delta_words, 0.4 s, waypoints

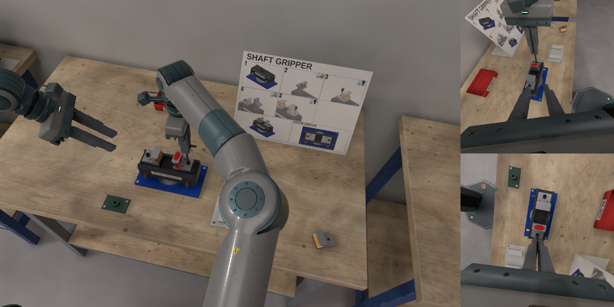R -105 747 521, 0 100 0, 18 0 98, 5. L -299 689 499, 62 78 9, 14 0 -99, 35. Base. Camera 941, 2 83 56, 100 -3 0

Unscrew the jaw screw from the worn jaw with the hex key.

R down 3 tipaway 0 close 5 L right 0 B500500500
